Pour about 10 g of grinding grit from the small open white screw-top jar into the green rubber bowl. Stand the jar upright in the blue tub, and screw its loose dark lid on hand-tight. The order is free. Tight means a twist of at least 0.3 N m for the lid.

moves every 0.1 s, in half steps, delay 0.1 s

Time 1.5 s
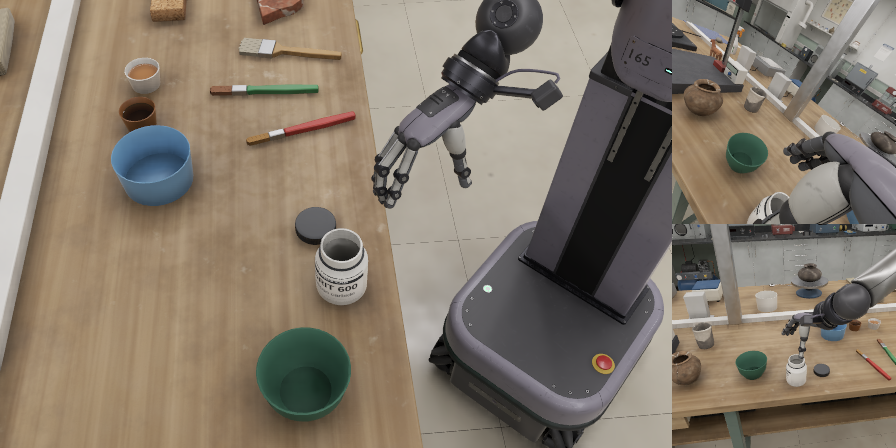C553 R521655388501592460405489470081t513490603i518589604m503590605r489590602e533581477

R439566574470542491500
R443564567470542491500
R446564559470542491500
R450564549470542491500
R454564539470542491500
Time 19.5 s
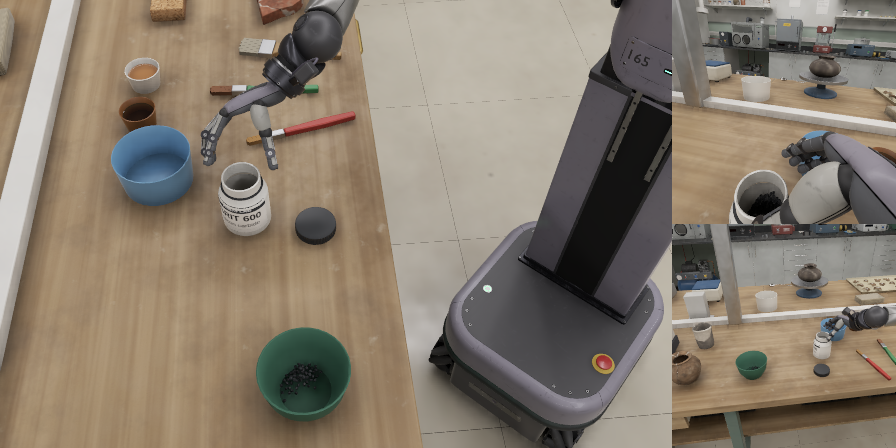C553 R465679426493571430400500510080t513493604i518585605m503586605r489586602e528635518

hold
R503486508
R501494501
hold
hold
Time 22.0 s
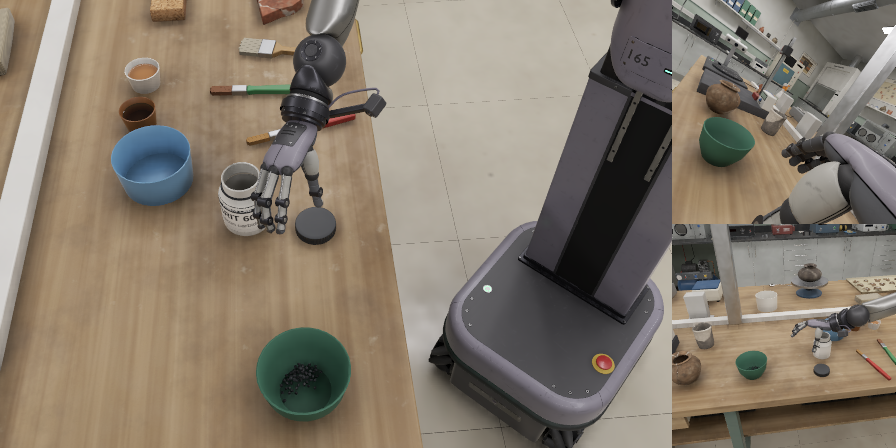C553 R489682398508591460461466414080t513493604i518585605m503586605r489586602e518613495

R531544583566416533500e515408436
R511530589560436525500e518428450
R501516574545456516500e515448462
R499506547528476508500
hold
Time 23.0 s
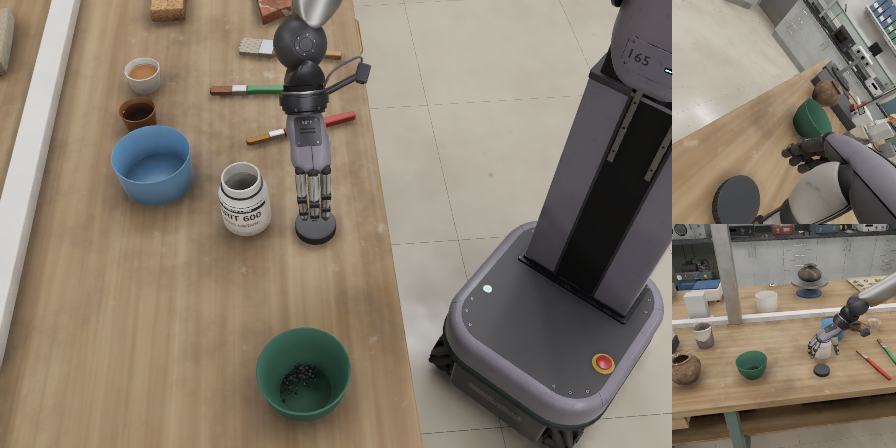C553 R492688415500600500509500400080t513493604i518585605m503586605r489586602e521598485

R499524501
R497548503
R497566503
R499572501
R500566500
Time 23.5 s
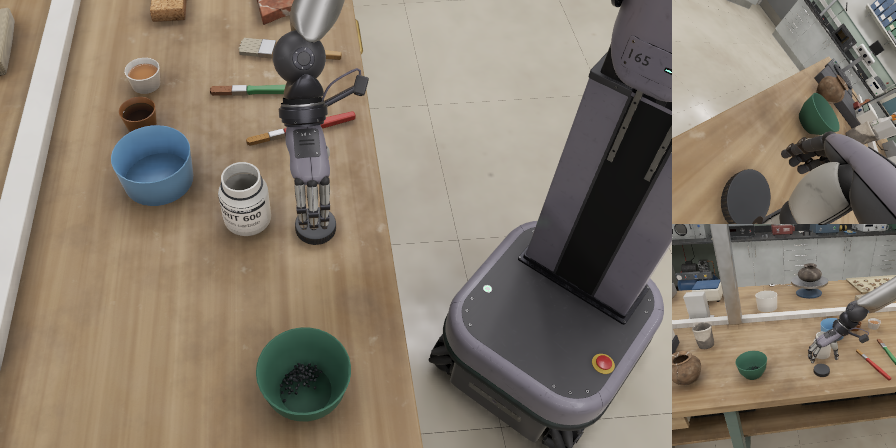C553 R491697416500600500509500400078t513495605i518584605m503585605r489585602e518604484

R500558500t500505500i500495500m500494500r500495500
R500546500
R501536501i500495500m500495500r500495500
R503522500t500504500i500495500m500495500r500495500
Rt500504500i500495500m500495500r500495500
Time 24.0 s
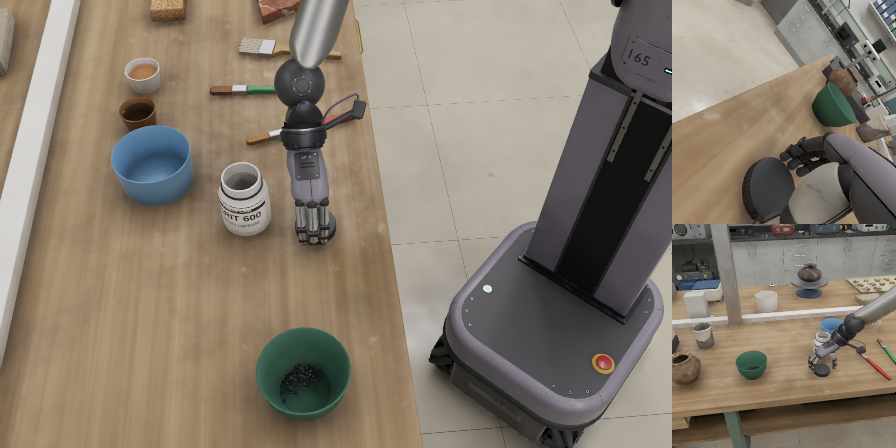C553 R491706416500600500509500400067t513500605i518578605m503579605r489580602e516611483

Rt500505500i500495500m500495500r500495500
Rt500504500i500495500m500495500r500495500
Rt500504500i500495500m500495500r500495500
Rt500499500i500499500m500498500r500495500
Rt500506500i500498500r500495500
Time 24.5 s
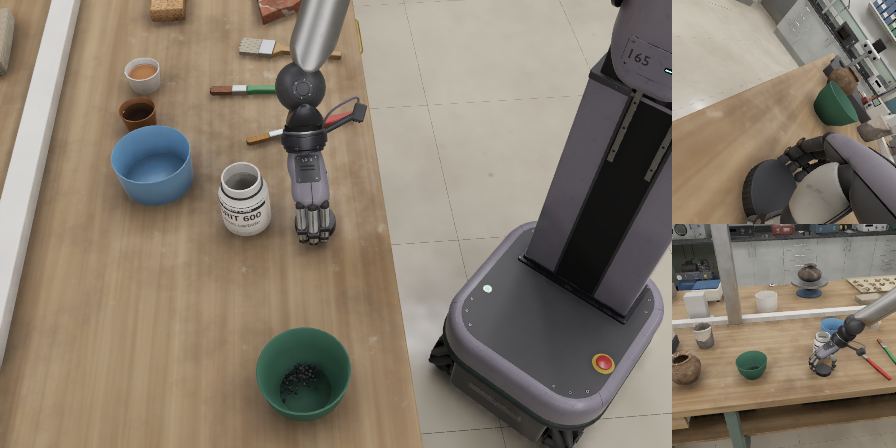C553 R491707416500600500509500400057t513503605i518572605m503573605r489571602e515612483

Rt500512500i500496500m500499500
Rt500517500i499493500m500497500
Rr500498500
Rt500515499i499491499m500494499
Rt500514499
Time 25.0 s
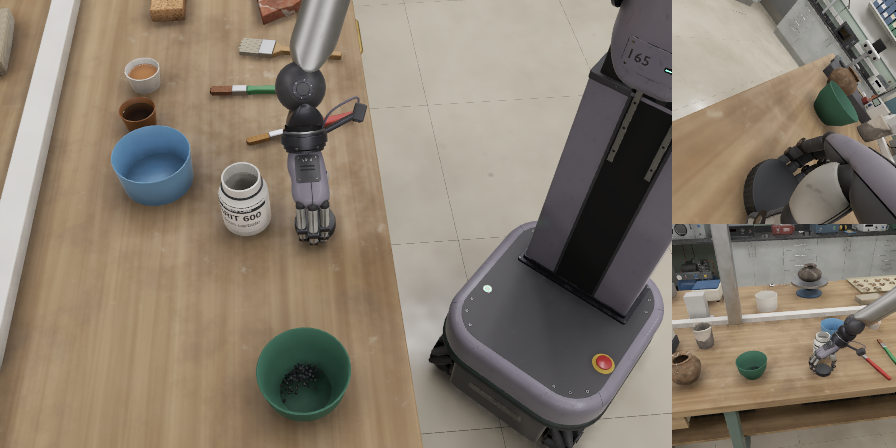C553 R491707416500600500509500400054t513506605i517572605m503573605r489569602e515612483

R500482500
R499458499500496500500i500492500m501495500r501497500
R494426500497490500500
R487402502494482497500
R476390507490472496500
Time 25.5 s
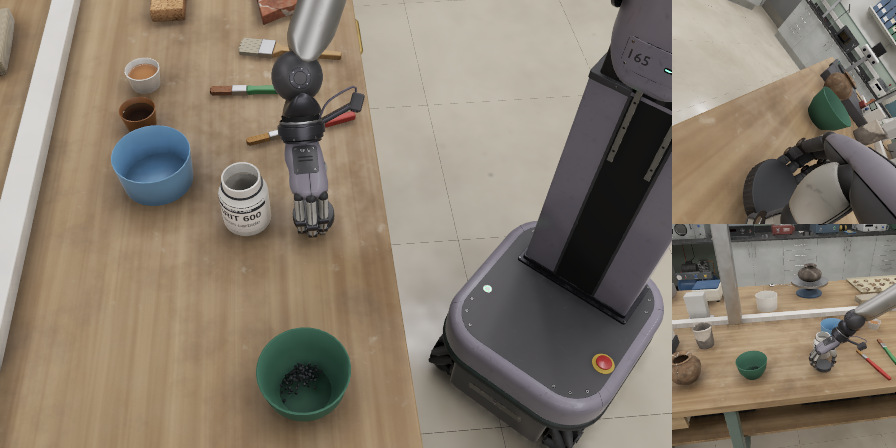C553 R490698416500600499513499401054t513505605i518571605m503573605r490568602e517607485

R462386510489464494500
R448396513487458496500
R435410515487456496500
R424430518487456496500
R414450520487458493500
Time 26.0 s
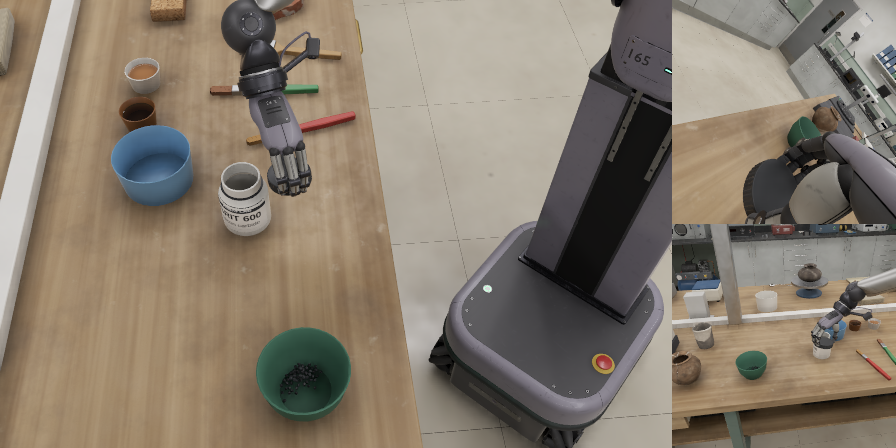C553 R479679418505599491539490408054t513505605i518571605m503573605r490568602e517608486

R415470518489464494500
R425488517490472496500
R437498514493478499500
R458502509494486500500
hold
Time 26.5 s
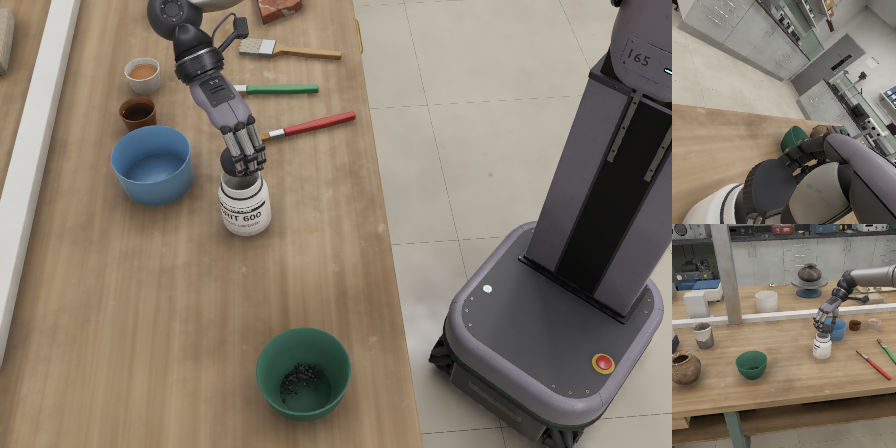C553 R465676421510599486555483419054t513505605i518571605m503573605r490568602e513622468

hold
hold
hold
hold
R503512503
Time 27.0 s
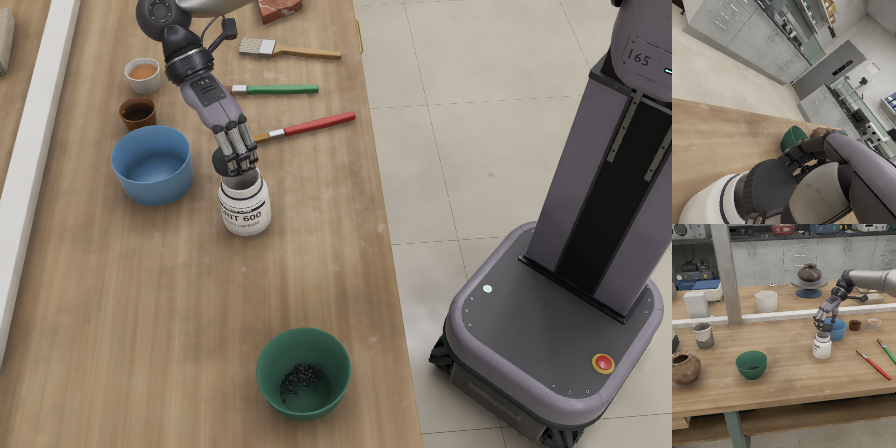C553 R464676421510598485556482419054t513505605i518571605m503573605r490568602e513625466

R504524504
R504532504
R504530501
R504522499
R506512494
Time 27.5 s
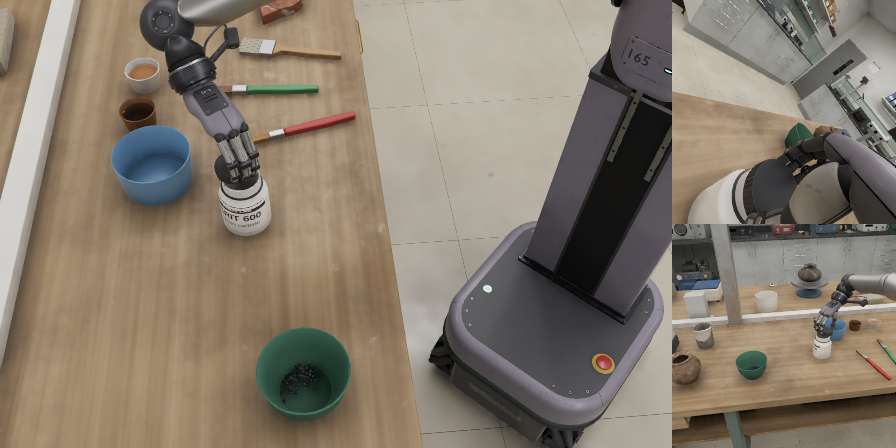C553 R464681421510598486556482419054t513505605i518571605m503573605r490568602e513628466

R507506493
R510502493
R508500491506500503500
R508500491510500507500
R508500491516500510500
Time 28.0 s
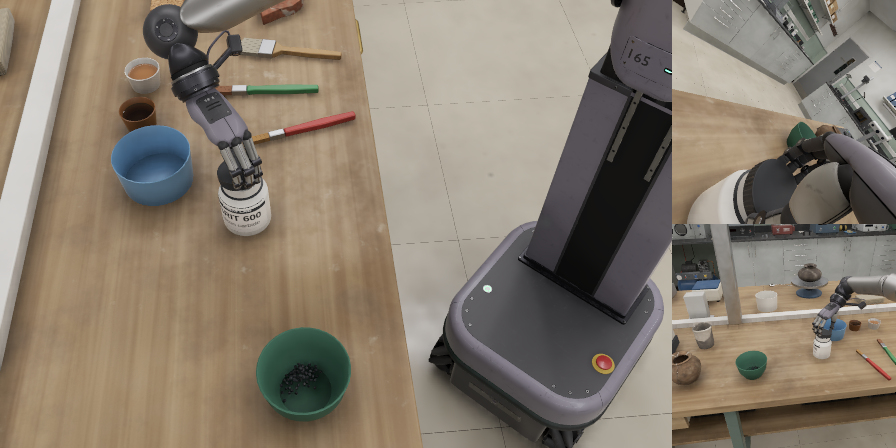C553 R465682420509599488557485419054t513505605i518571605m503573605r490568602e513626466

R508502494519500512500
R506504497519500512500
R504506499516500513500
R503508500510500510500
R501510501
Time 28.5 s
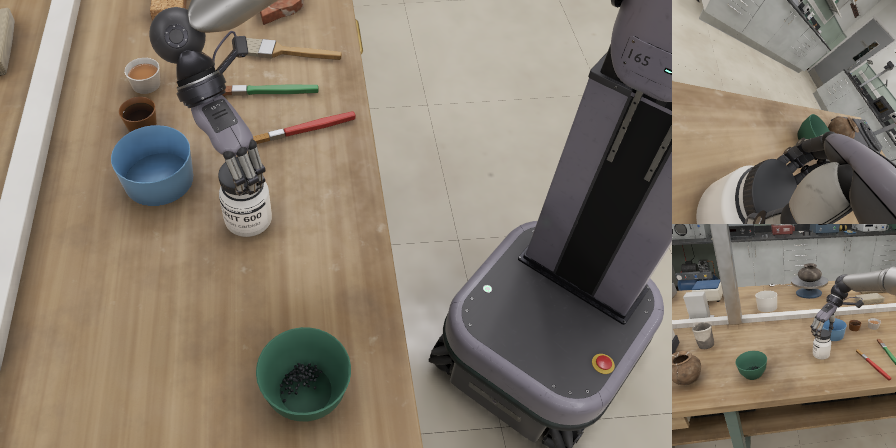C553 R465684420501600499557498418054t513505605i518571605m503573605r490568602e513620467

R501510501503500503500
R501510501
hold
R501506501
hold
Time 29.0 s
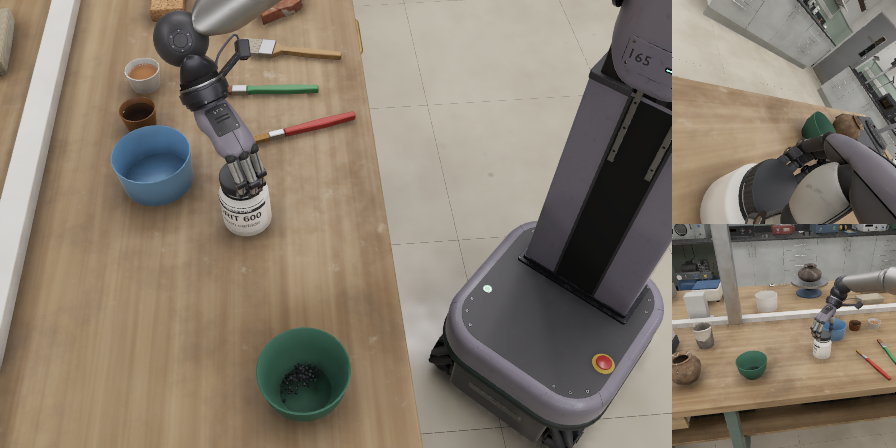C553 R465685420500600500557500418054t513506605i518571605m503573605r490568602e513621466

hold
hold
hold
R500514503t500524497i500487499m500492499r500496499
R500520503t501534492i500481497m500489498r500495499
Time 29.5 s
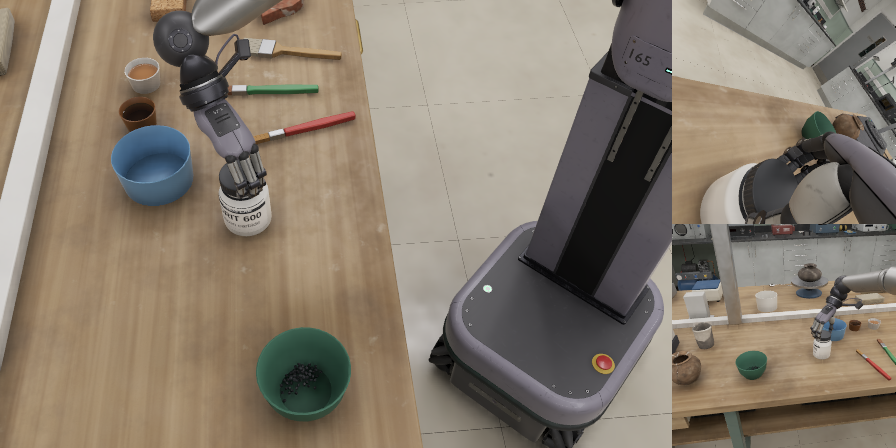C553 R465685420500600500557500418054t513506605i518571605m503573605r490568602e513621466

R501524501t501535492
R500524500501506499500t501535492i499480497m500488498
R500524500501540499500r500495500
R499524499501578499500t502536492
R499524499501612499500
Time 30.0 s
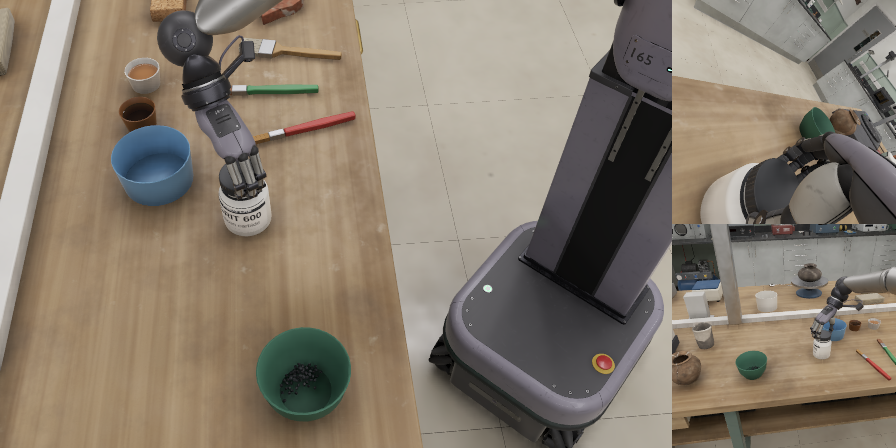C553 R465686420499600499543500410052t513506604i519570605m503572604r489567602e514618471

R499524499501628499500
R500524497501636499500
R499524499500638497500
R497524500500640497500
R497524503500640497500
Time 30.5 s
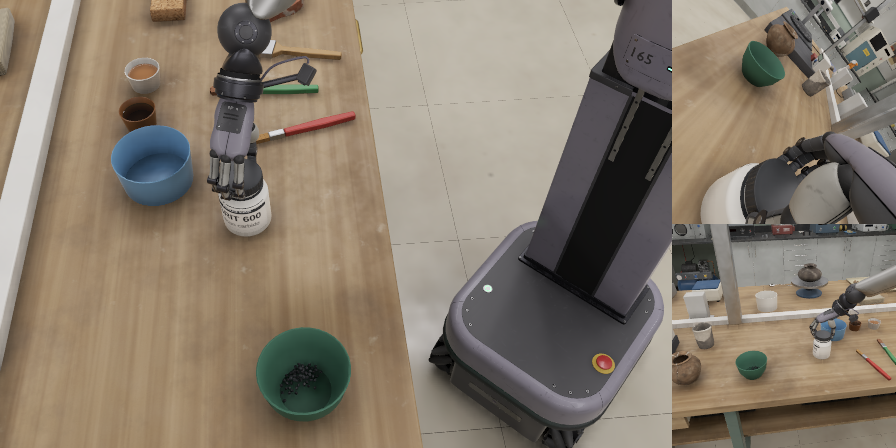C553 R465686418500600499458499409052t513506604i519570605m503572604r489567602e519600478

R497524506501640499500
R497526509503640497500
R497526511504636499500
R497526511503632500500
R497526511503630500500
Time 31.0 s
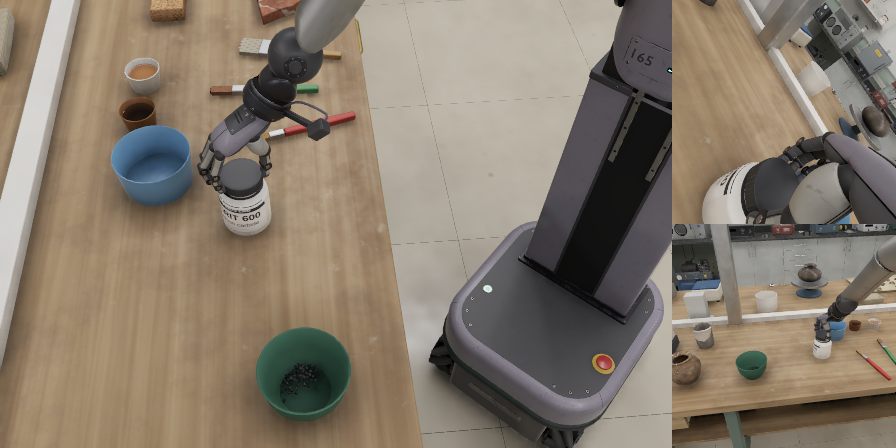C553 R464686419500600500404500471052t514507604i519570605m503572604r489567602e531589450

R499524504500630500500
R503524491499632499500
R507524484499636501500r501495499e548668422
R508524489501612501500
R508524491504574501500
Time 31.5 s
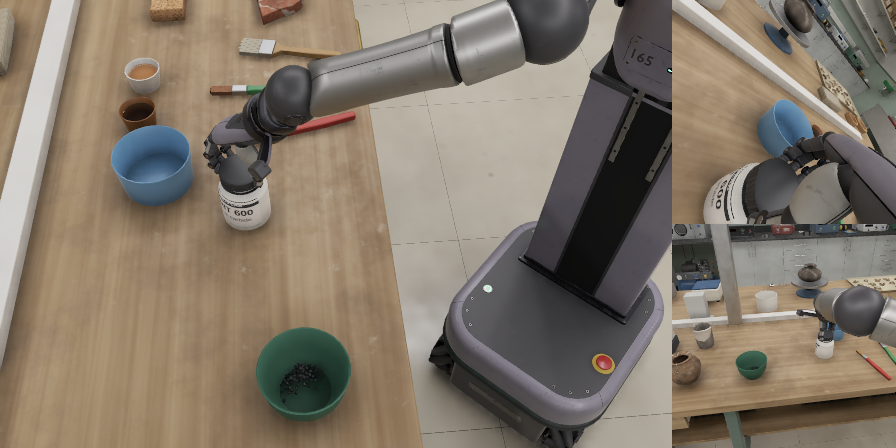C553 R463686420500600499421501562052t512507604i519570605m503572604r489567602e554620411

R506524497
hold
R504524499500506497500
hold
R503524497
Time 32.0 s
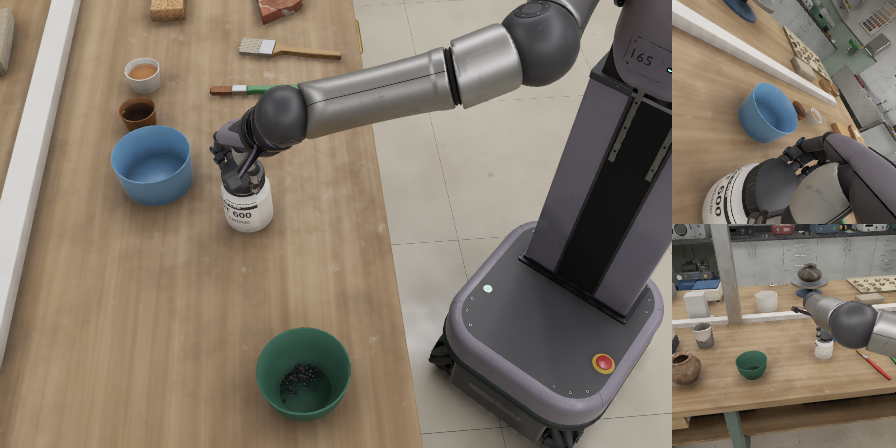C553 R464686420499600500432499573052t512507604i519570605m503572604r489568602e553623411

hold
hold
hold
hold
hold
hold
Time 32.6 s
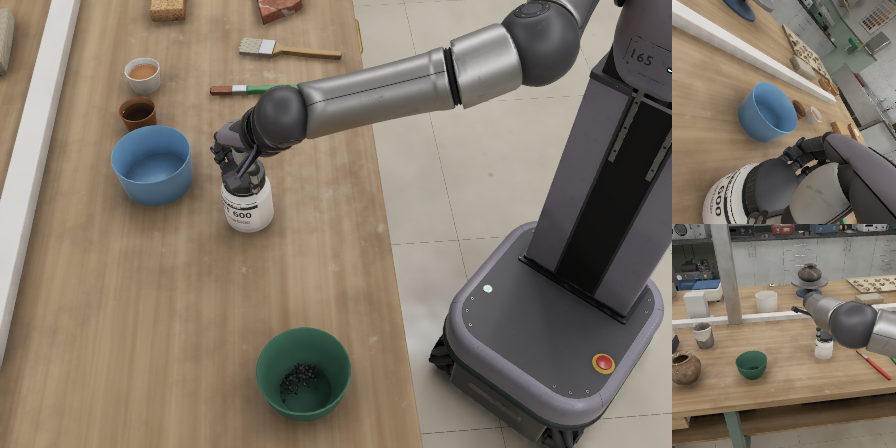C553 R464686420499600500432499574052t513507604i519570605m503572604r489568602e553623411

hold
hold
hold
hold
hold
hold
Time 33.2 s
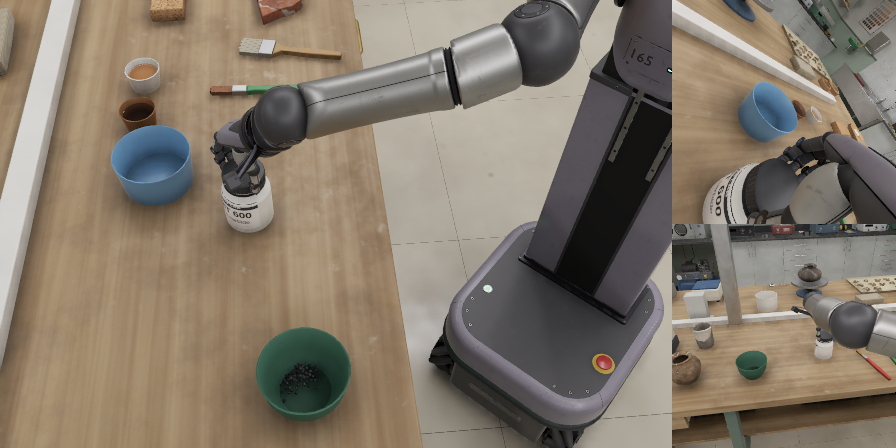C553 R464686420499600500432499574052t513507604i519570605m503572604r489567602e553623411

hold
hold
R501510499
R501498499t502527495i499485498m501491499r501496500
R501494499t500509500i499495500m500497500r500499500
Rt500499500i500501500m500501500r500501500
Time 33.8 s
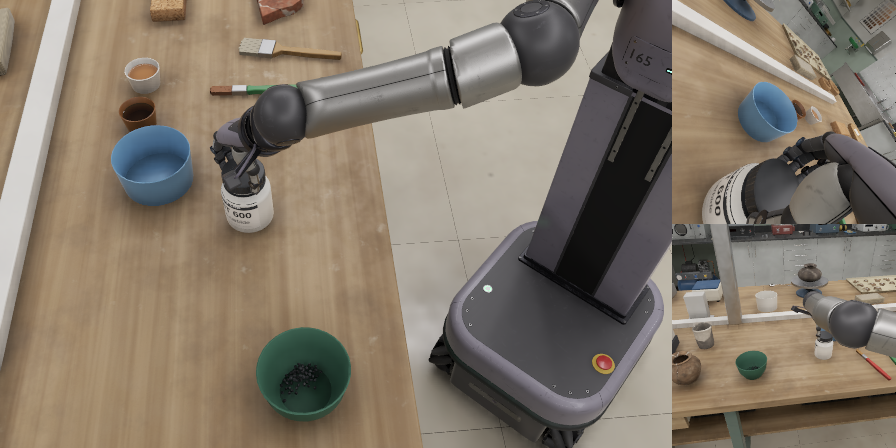C553 R464686420500600500432500574053t513506604i519570605m503572605r489568602e553622411

Rt500498500i500502500m500502500r500502500
R504498499t500498500i500503500m500503500r500504500
Rt500497500i500504500m500504500r500504500
Rt500493499i500508500m500508500r500510500
Rt500495500i499506500m500505500
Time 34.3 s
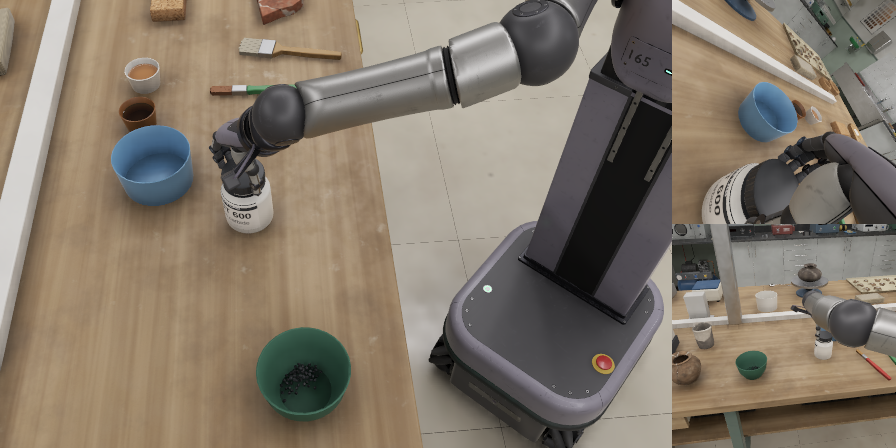C553 R464685419500600500432500574064t513501604i519576605m503578605r489574603e553622411

Rt500498500m501502500r501506500
hold
hold
R503494500
R501486501500492500500
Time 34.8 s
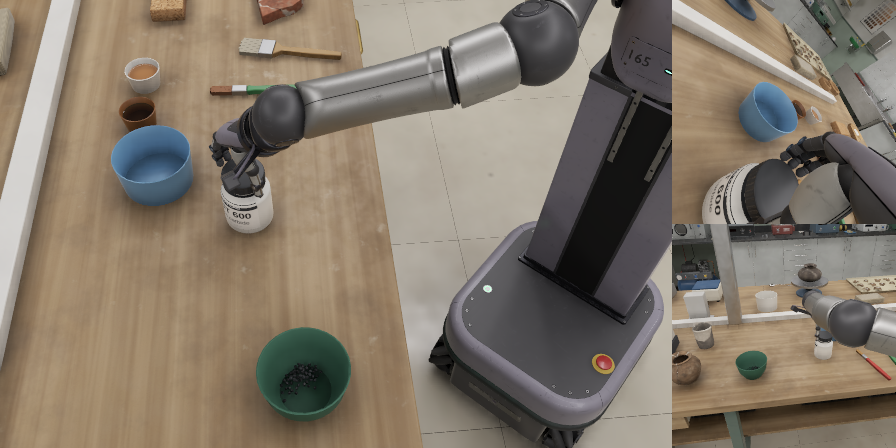C553 R464685419500600500432500574069t513499604i518580605m504580605r490580603e553622411

R500474506500458500500e507434510
R502468507500422500500t500505500i500495500m500495500r500497500e499378533
R503472506500406500500t500513500i500487500m500487500r500489500
R507482498500410500500t500513500i500487500
R507492496500420500500t500512500i500488500m500488500r500489500
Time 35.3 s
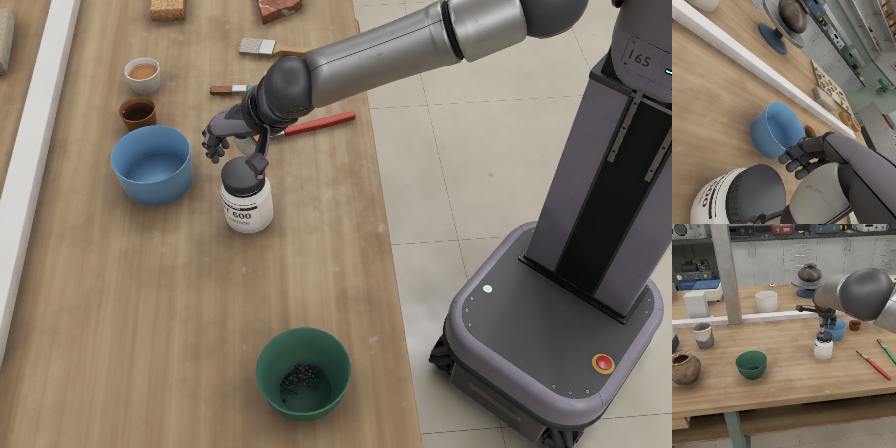C553 R463681421500600500408500539048t513509604i518569605m504570605r490571603e552604417

R506496494500428500500t500504500i500498500m500499500
R504498496499430501500t501514498i500493499m500497500r500495500
R504498496499432501500t500501500i500499500m500500501
R504496496497432500500t501511498i500492499m500495499
R504496496499432499500t500497501i500501501m500497501
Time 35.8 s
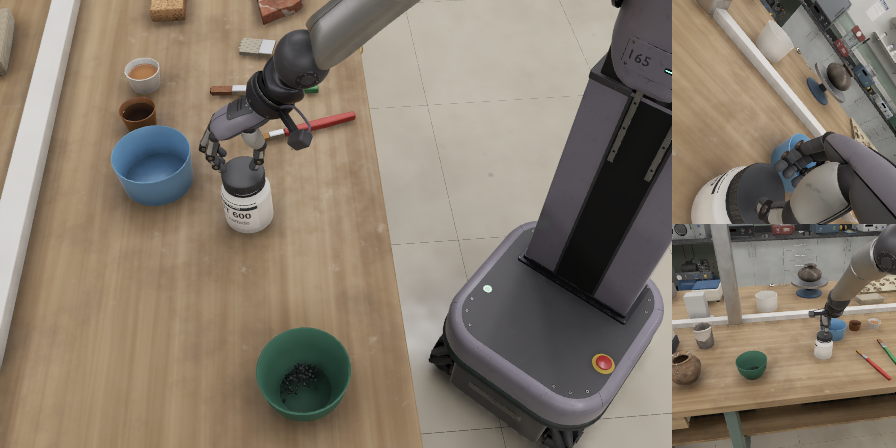C553 R464681420500600500400500492032t513519604i518561605m504565605r490564603e542588435

R503496497500430500500t500507499i500496500m500498500
R504496499499430501500t499495501i500503501
R504496499499432501500i500502500
R504496499499428501500
R506498497499412499500
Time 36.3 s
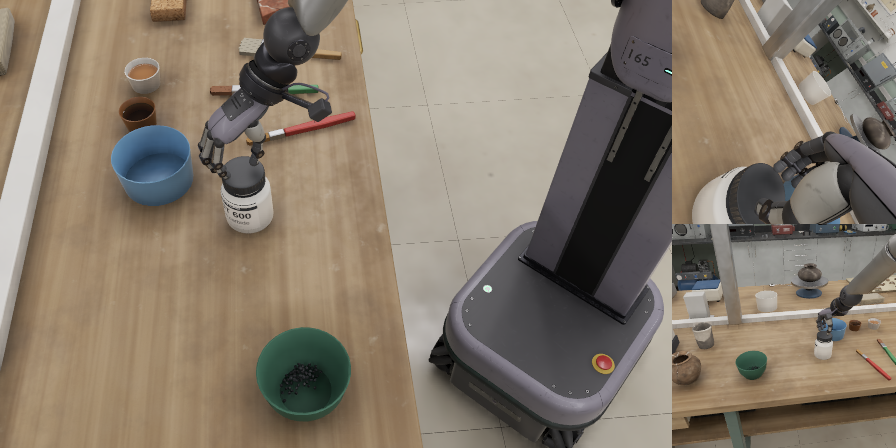C553 R464681420500600500415500447033t512517604i518562605m504563605r490564603e530586460

R506500497499390499500
R503498500500374500500
R500496506499368501500
R499496510499366501500
R500496511499368501500
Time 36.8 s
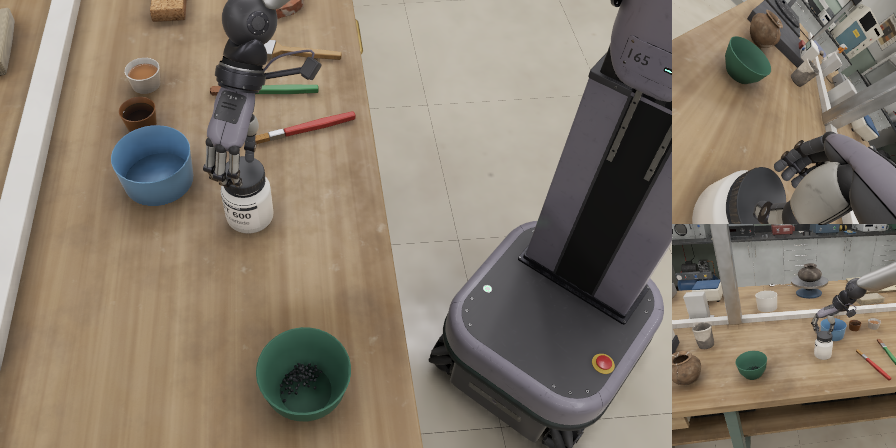C553 R465681419501600501481501402034t512517604i518563605m504563605r490564603e518606485

R502496510497384500500
R504498504496404499500
R507498501496420499500
R506498500499430499500
R506502500500450500500
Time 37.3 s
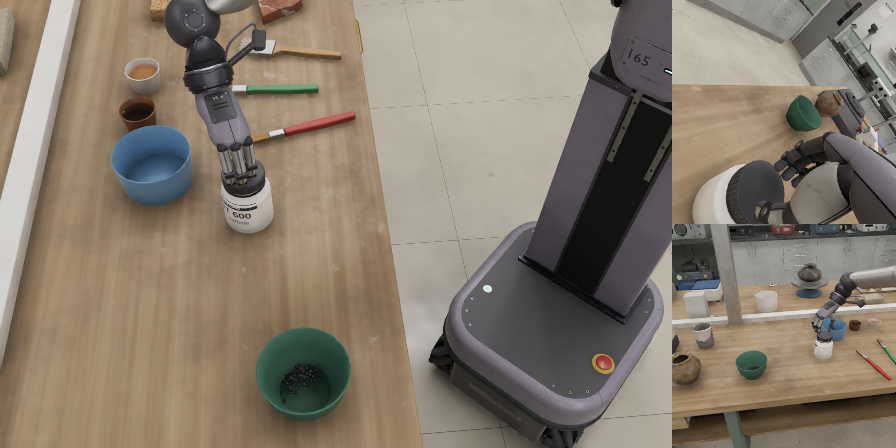C553 R465681420500600500546500411034t512517604i518563605m504563605r490564603e513618475

R504506499
R504514499
R503520500
R504532501
R501538501500506500500
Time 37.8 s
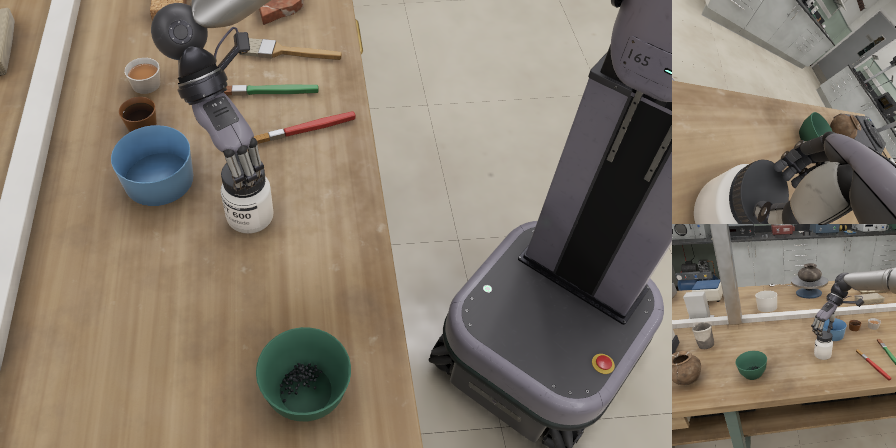C553 R465682420500600500557500418034t512516604i518562605m504562605r490564603e513621470

R500542500500536500500
R499542501501572499500
R497542500501600499500t502502501i500502501
R497542500501614496500i500503501m499501501
R497542500500618497500t503502501
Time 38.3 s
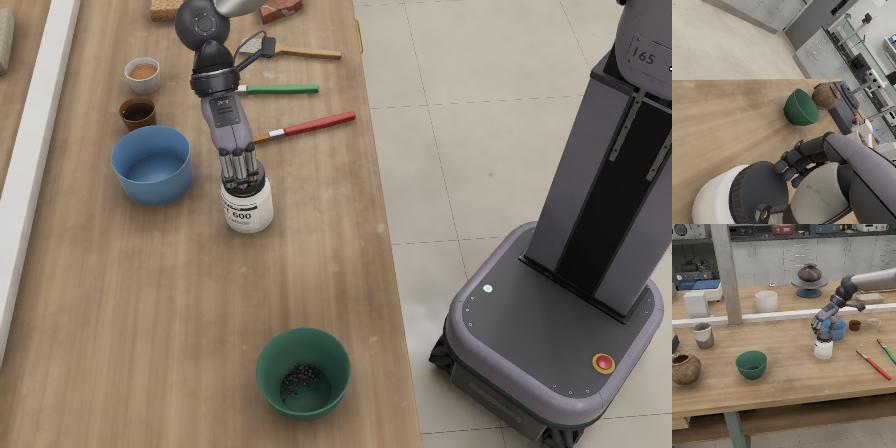C553 R465683420498600500516500401034t511514604i518560605m504562605r490564603e514614481

R499542499500620497500i500504501
R500542500499620496500t504504500m499502501
R500542503499620496500i500506501m500503501
R500542506497620497500t505506500m500504501
R499542507499618499500t507506501i500508502
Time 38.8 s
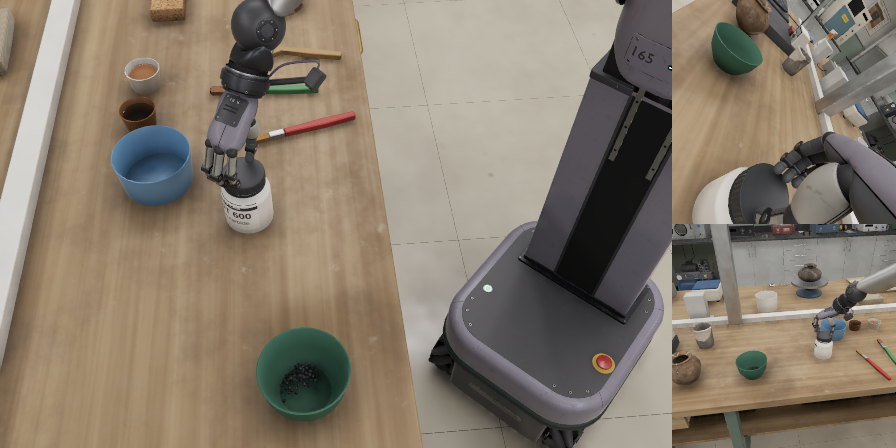C553 R465683419500600501440500420034t508513604i517559605m503561605r490564603e521596476

R499542507499604499500t508506501i500508502m500504502
R500542506499588499500t509506501i500508501
R499542504499574499500t510505501m501503501
R499542504499564499500i501507501m501502501
R499542501501546499500t510504501
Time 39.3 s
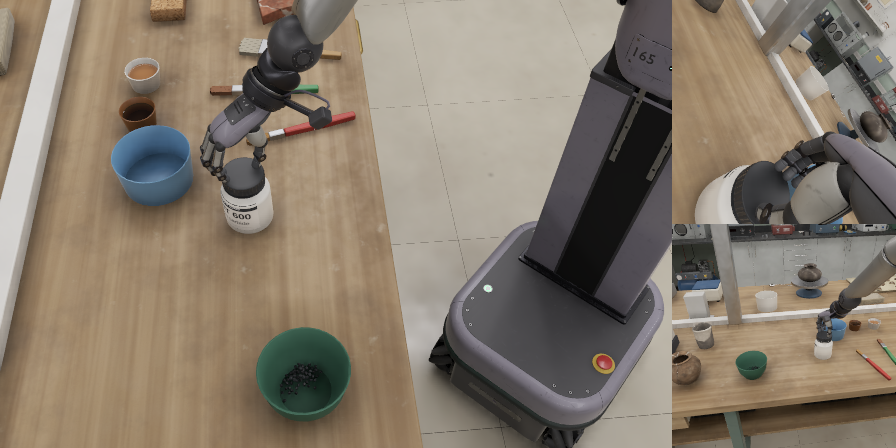C553 R464683420500600500406500467036t511516605i517565606m503564605r490564603e533588448

Rt509504500
Rt510504500i500498499m500501501
Rt507506499i500504499m500501500
Rt504515497i499496499m500495499
Rt504523494i499491498m500492498
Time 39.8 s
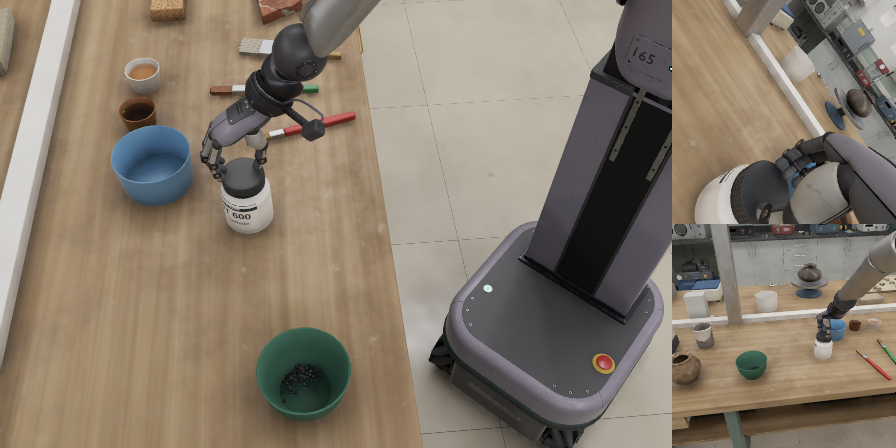C553 R464683420500600500403500477038t510516604i518569606m504564605r490564603e536588441

R500542500500506500500t505530491i499485498m500490498
R497546500499510501500t506531490m500492498r500497499
R496548501499520501500t506525494i500488499m500497500
R503546506500532497500t501481505i501498501m499509503r500500499
R511544508503544494500m499514504r500501500
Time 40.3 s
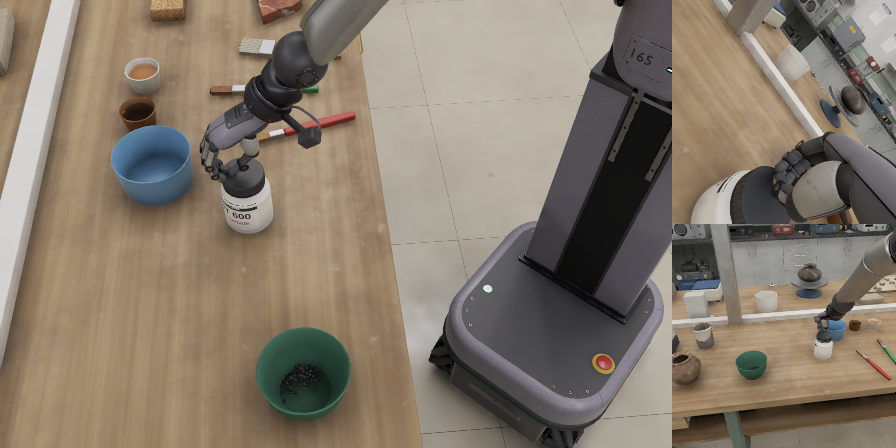C553 R463684419496600498401496485004t514540599i517560604m504552602r490561602e538590437

R510544510503544491500i501503503m499516505
R506544508504532490500t498477505m499515504
Rt499475504i499502501m500514504
Rt499474504m500513504
Rt499472503i499503500
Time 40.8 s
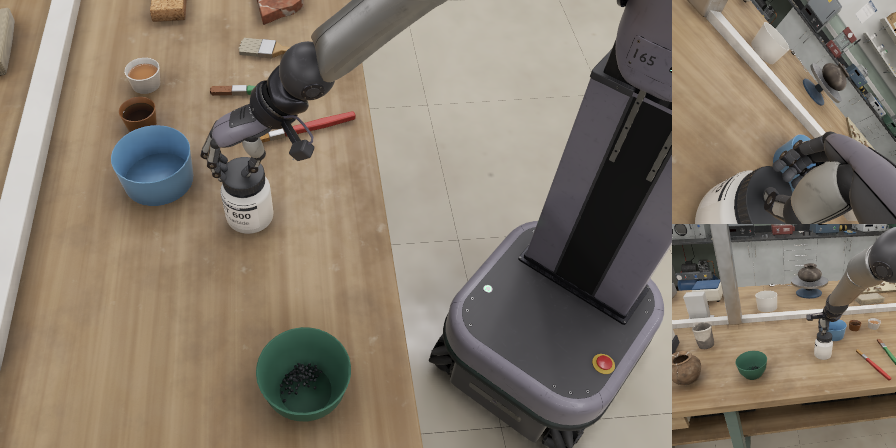C553 R463683419496600499400496504021t513528601i519562606m503562604r490563602e544594428

R504548510t499472503i498503501
Rt499472502m499510503
Rt499473501i499500500m499509503
R491506497500500500500t499473501i500498499
Rt499472501
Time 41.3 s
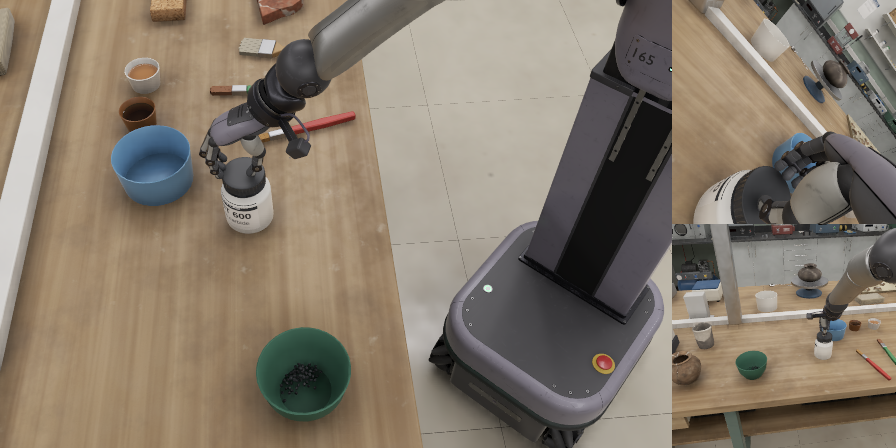C553 R463683419498600499400498504031t513519603i517564606m504563605r490563602e544594428

R494508497t499473500
Rt500488499m500497500
Rt500502500m500492498
Rt501510502m500492498
Rt500515502
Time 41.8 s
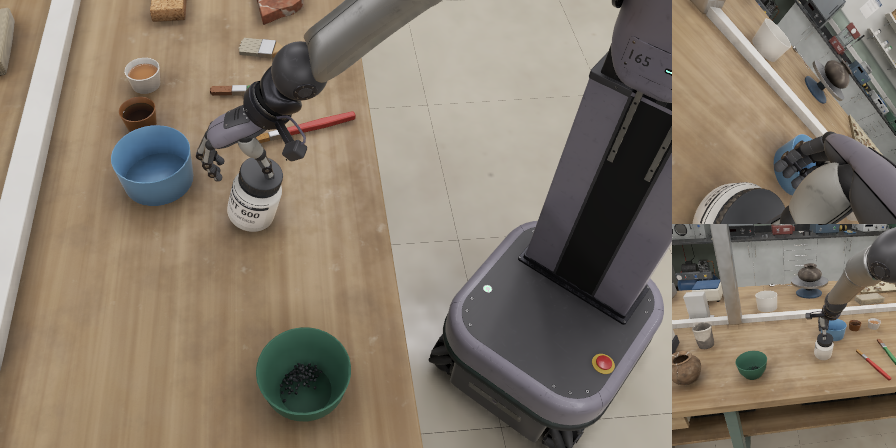C553 R462683418498600499400498504057t512494604i517563605m503565606r490563602e544594428

Rt500517501
Rt501519501
Rt501518500m500499500
Rt501516499
Rt501511499
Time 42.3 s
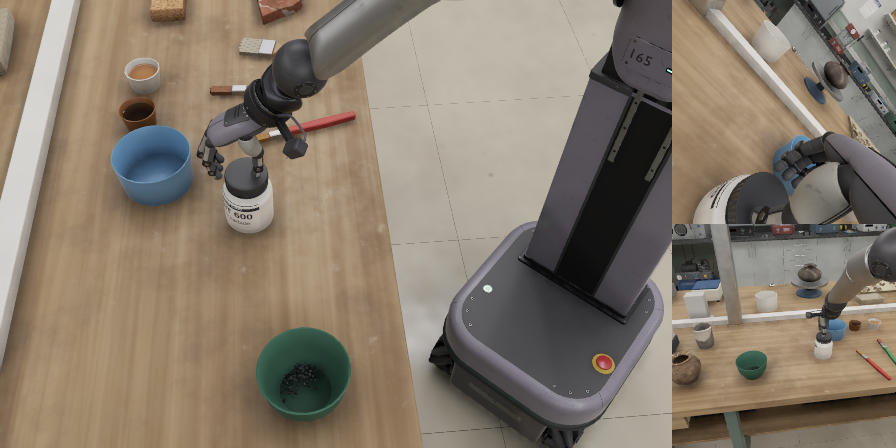C553 R462683418498600499400498504035t511516604i517563605m503563605r490563602e544594428

Rt502507499
hold
Rt503506499
hold
Rt503505500
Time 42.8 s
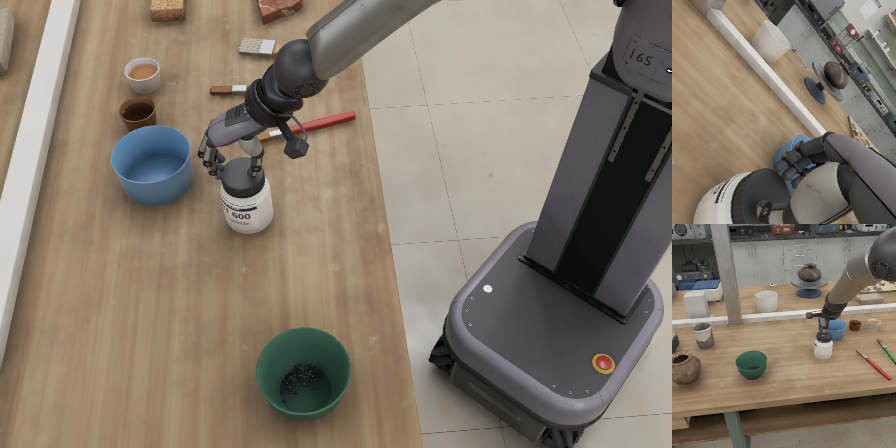C553 R463683418498600499400498504032t512518604i517563605m503563606r490563602e545594428

Rt502504500
Rt502503500
Rm501499499
R499508501t502499500i500503500m501501499r500503500
R499500501
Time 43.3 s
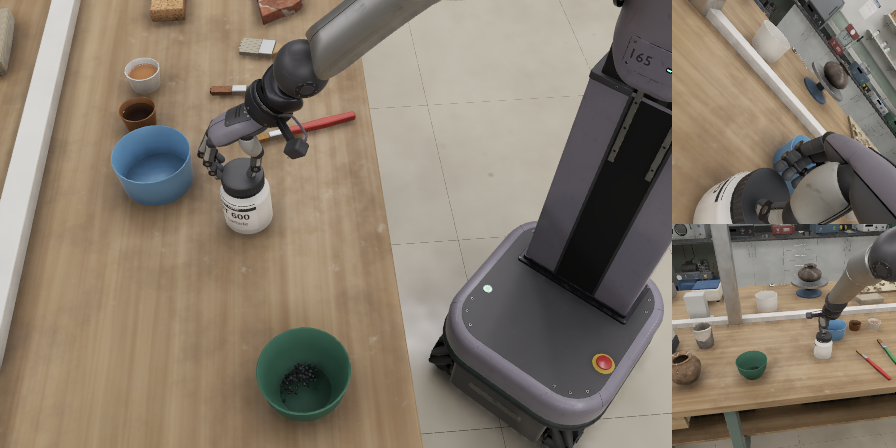C553 R463683419498600499400498504033t513518604i517563605m504563605r490563602e544594428

R501492504501492501500t502498501m500502500
R510488507503460500500t502497501
R520486508503422497500t500501501i500496500m499497501r500496500
R521486504501394499500t499509499i500495500m500498500
R517488500499380499500t500521495i500488498m500494499
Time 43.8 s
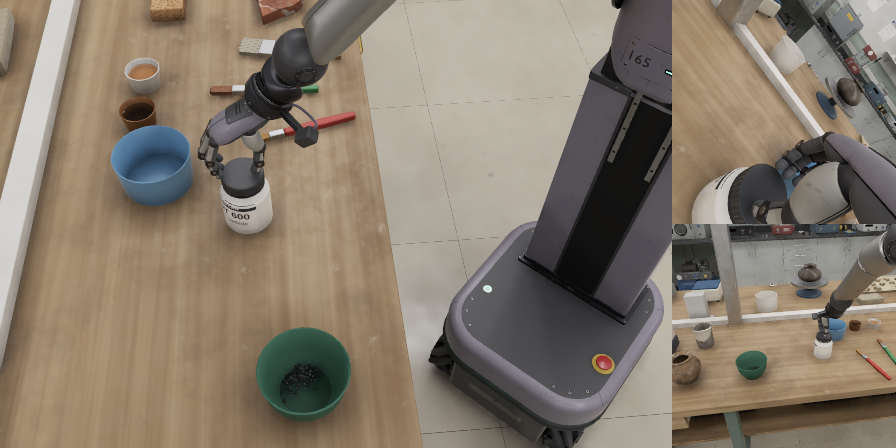C553 R464682420500600501404500473032t514518605i517562605m503563605r490563602e537586445

R510492496497374500500t499499500i500499500m500498500
R506494494496374501500
R501494499497374503500
R500494503497374503500
R497496509497374503500
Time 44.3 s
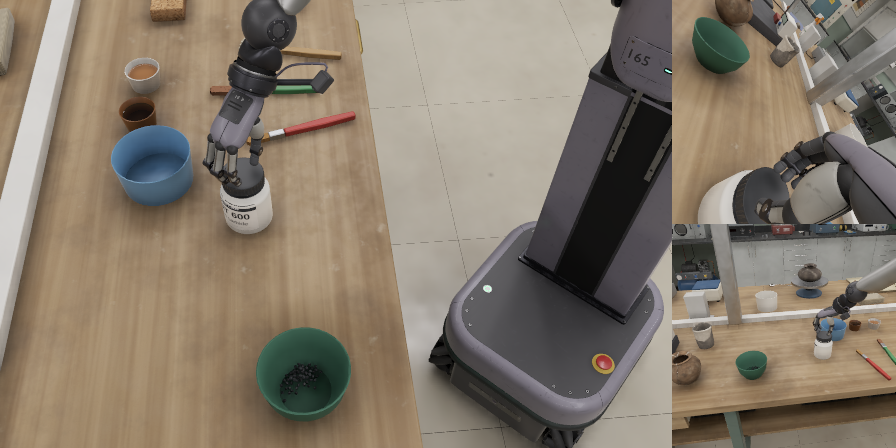C553 R466681418500600500458500409030t513518605i517561605m503561605r490561602e520599483

R497496511499376501500
R497498511499376501500
R499496507497384500500
R504498501496416499500
R504498499497452497500
